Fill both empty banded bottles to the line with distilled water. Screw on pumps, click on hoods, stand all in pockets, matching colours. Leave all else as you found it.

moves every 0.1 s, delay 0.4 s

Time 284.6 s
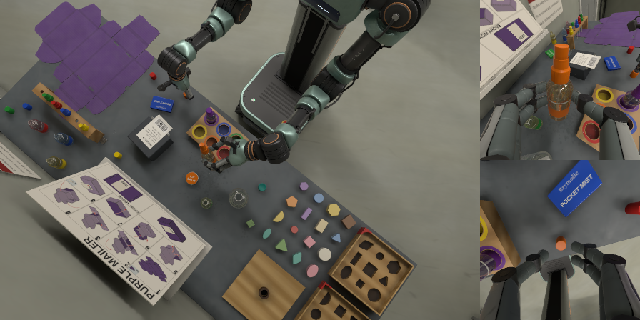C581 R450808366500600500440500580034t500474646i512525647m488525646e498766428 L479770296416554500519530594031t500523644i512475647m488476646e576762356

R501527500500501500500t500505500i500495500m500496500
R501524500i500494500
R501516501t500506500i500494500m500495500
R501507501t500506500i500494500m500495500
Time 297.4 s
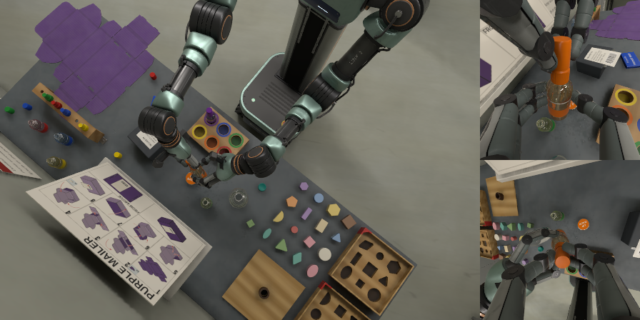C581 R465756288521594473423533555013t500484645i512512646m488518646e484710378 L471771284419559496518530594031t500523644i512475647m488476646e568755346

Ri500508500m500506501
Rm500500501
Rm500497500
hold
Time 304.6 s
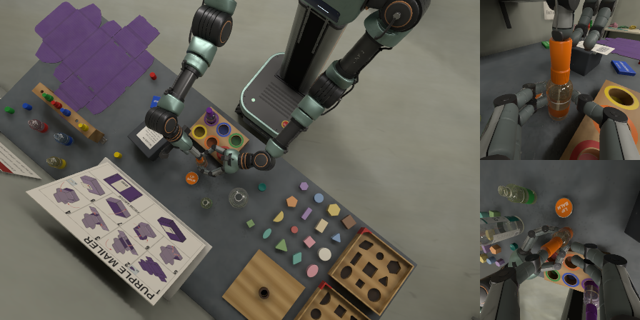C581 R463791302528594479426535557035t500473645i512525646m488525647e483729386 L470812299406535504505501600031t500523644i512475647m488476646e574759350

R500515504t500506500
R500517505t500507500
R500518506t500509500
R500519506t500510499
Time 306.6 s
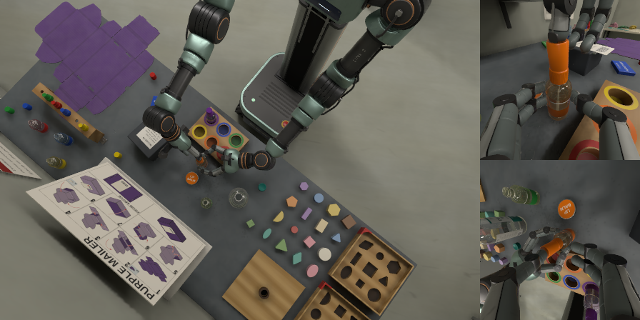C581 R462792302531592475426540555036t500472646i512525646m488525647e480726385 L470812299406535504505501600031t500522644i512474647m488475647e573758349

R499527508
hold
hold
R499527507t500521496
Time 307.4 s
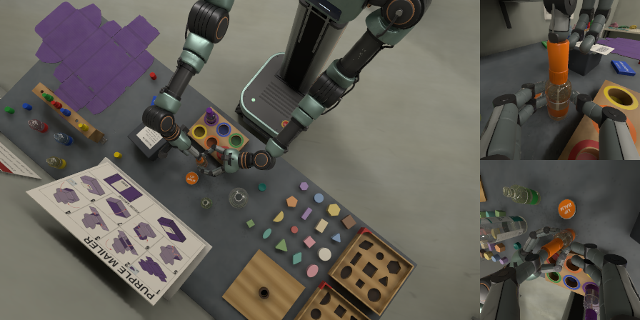C581 R462792302532591475426540554035t500472646i512525646m488525647e479725385 L470812299406535504505501600031t500521644i512473647m488474647e573758349

hold
R499524507
R500520507t500522495
R501514506t500523495
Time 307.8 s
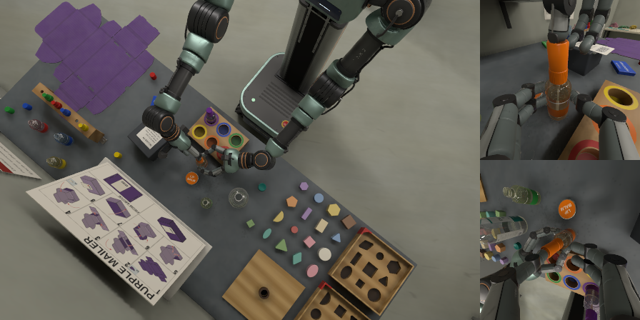C581 R462792302532591475426541554035t500472646i512525646m488525647e479724385 L470812299406535504505501600031t500521644i512473647m488474647e573758349

R502509505
R502503504t500519495
R502498504
R502494503t500511496 Lt500471486i500527490m500527490
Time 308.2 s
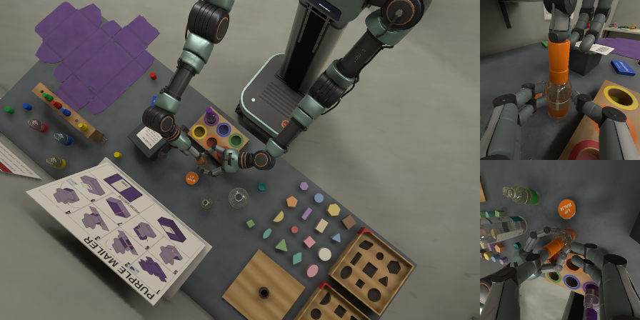C581 R462792302531592475426540555033t500475646i512525646m488525647e480725385 L470812299406535504505501600031t500521644i512473647m488475647e573758349

R503489502t500504498
R504484500t500491502
R504485501t500484504
R503490501t500484503
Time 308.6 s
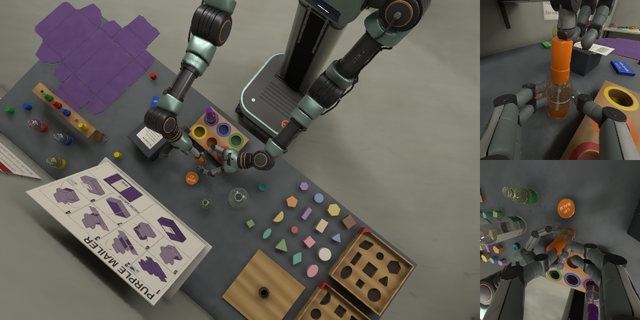C581 R463790302528593479426536557016t500492642i512525646m488525647e483729386 L469812299406535504505501600031t500522645i512474647m488475647e574759350

Rt500490502
Rt500495501
hold
hold
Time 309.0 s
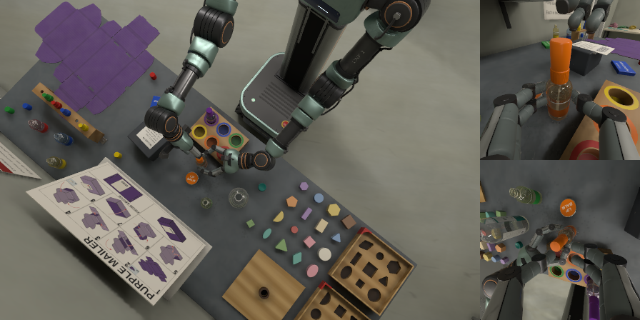C581 R464785301527594479426534557029t500479644i512525646m488525647e484729385 L470812299406535504505501600030t500522645i512474647m488475647e574759351

hold
hold
hold
R500494503 L501494501
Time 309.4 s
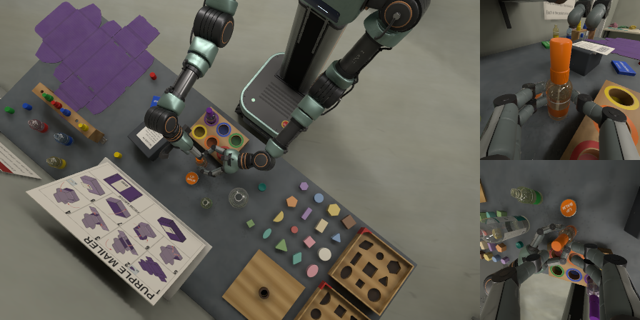C581 R464785301527594479426534557033t500474645i512525646m488525647e484728385 L469812299406535504505501600030t500522645i512474647m488475647e574759350

R499486504 L501487502
R497473505500499500500 L501476504499503500500
R495465507499496501500 L501469506499506501500
R491471512498483504500 L504467511500511501500
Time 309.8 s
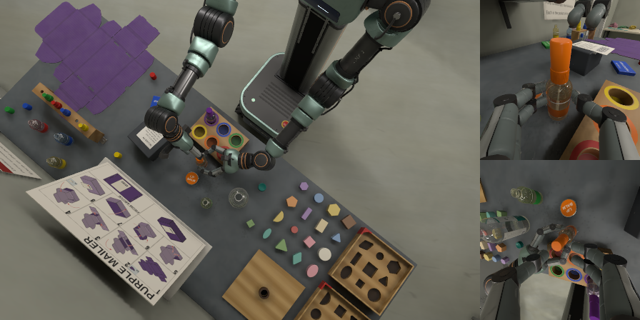C581 R464785301527594479426534557033t500474645i512525646m488525647e484729385 L470811299406535504505501600030t500522645i512474647m488475647e574760351

R489486518496468508500 L507473517500515501500
R486497520495458510500 L511481523500518500500
R486504520495454510500 L514489527500518500500
R486506519495453510500 L516498528500517500500
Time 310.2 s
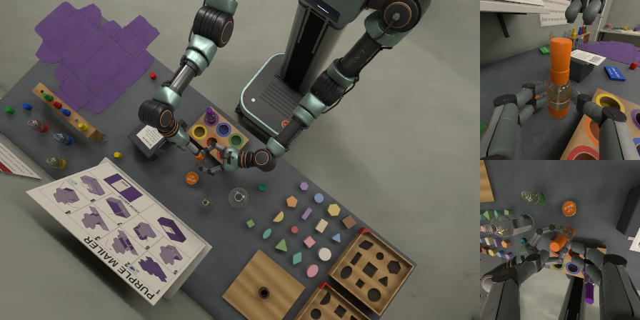C581 R461773304527594480420533550033t500474645i512525646m488525647e483728386 L470800301407534512513502599030t500522645i512474647m488475647e576761353

R486507520495453510500 L515505526500515499500
R487507519496453510500 L511506519500511499500
R486507518497454509500 L507504512500507500500
R486507517497453509500 L504502506500504500500
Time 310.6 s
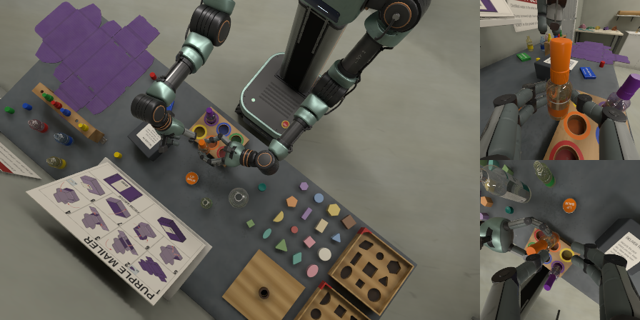C581 R455774311523597489403522491033t500474645i512525646m488525647e481729387 L475796311412534534536502593030t500522645i512474647m488475647e577761352

R485507516497453508500
R485507516498452508500
R484506516498454508500
R485505515498457507500
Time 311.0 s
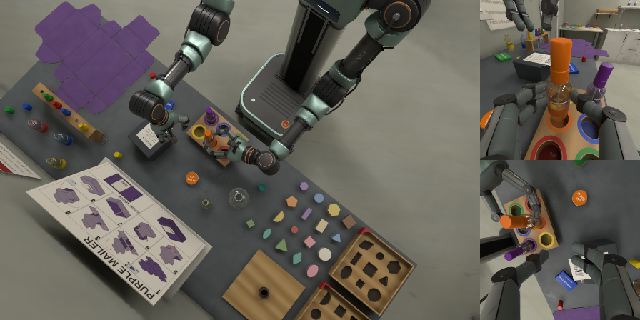C581 R449777319515599496427508432033t500474645i512525646m488525647e481732389 L478798317417535543547502588030t500522645i512474647m488475647e577761352

R487506513499461506500
R491504509500471505500
R495502506500482503500
R498500503500491502500 L501499501
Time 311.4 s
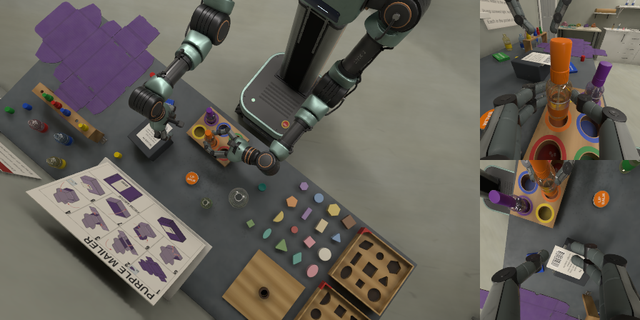C581 R442780324505600500482501402033t500474645i512525646m488525647e481736392 L478798317417535544547501588030t500522645i512474647m488475647e577761351

hold
R501499501
hold
hold
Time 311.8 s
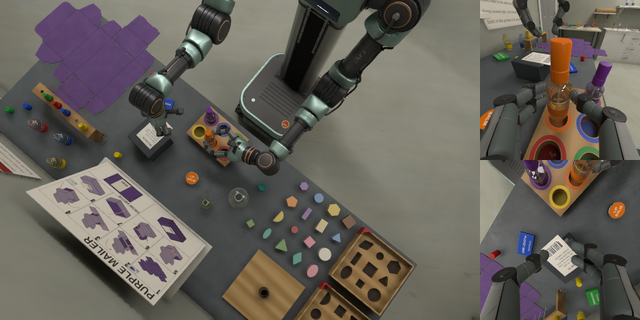C581 R439782327501600500511500401033t500474645i512525646m488525647e481738393 L478798317417535544547501588030t500522645i512474647m488475647e577761351

hold
hold
hold
hold
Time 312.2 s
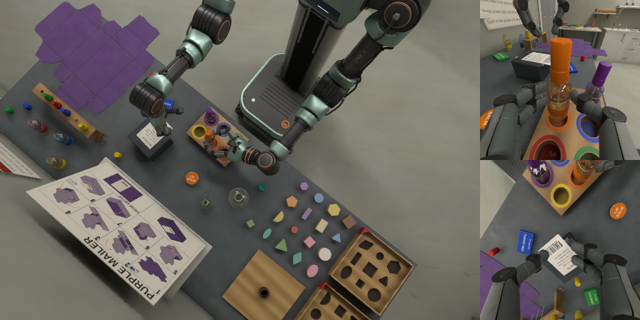C581 R439782327500600500512500401033t500474645i512525646m488525647e481738393 L478798317417535544547501588030t500522645i512474647m488475647e577761351

hold
hold
hold
hold
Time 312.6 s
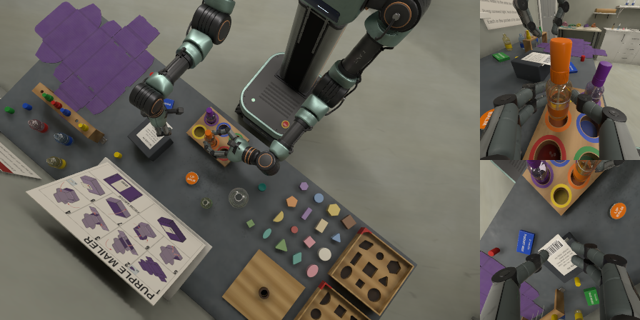C581 R439782327500600500512500401033t500474645i512525646m488525647e481738393 L478798317417535544547501588030t500522645i512474647m488475647e577761351

hold
hold
hold
R501499501
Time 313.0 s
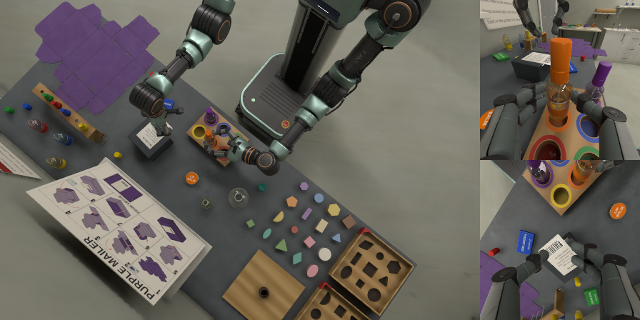C581 R439782327500600500512500401033t500474645i512525646m488525647e481738393 L478798317417535544547501588030t500522645i512474647m488475647e577761351

hold
hold
hold
hold
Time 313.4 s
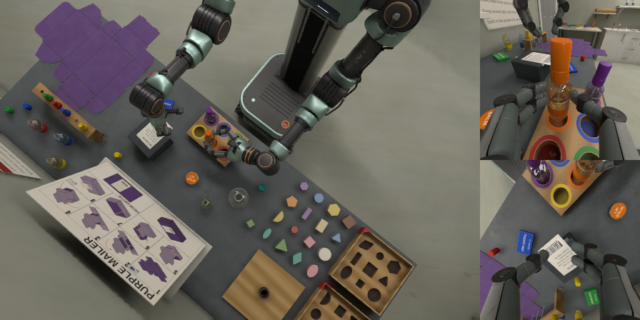C581 R439782327500600500512500401033t500474645i512525646m488525647e481738393 L478798317417535544547501588030t500522645i512474647m488475647e577761351

hold
hold
L501500501
L501503501
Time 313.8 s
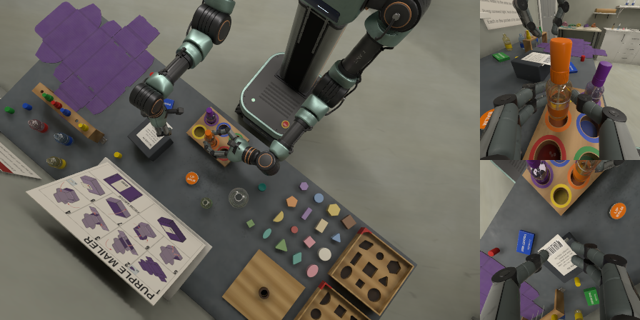C581 R439782327500600500512500401033t500474645i512525646m488525647e481738393 L478798317417535544547501588030t500522645i512474647m488475647e577761351

L501504501
L501505501
L501505501
L501505501
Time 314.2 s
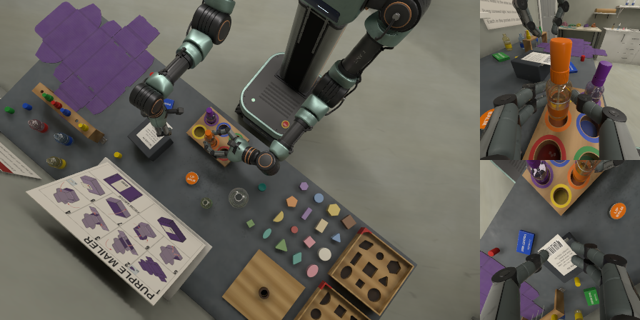C581 R439782327500600500512500401033t500474645i512525646m488525647e481738393 L478799317417535544547501588030t500522645i512474647m488475647e577761351

L501504501
L501504501
L501505501
L501505501
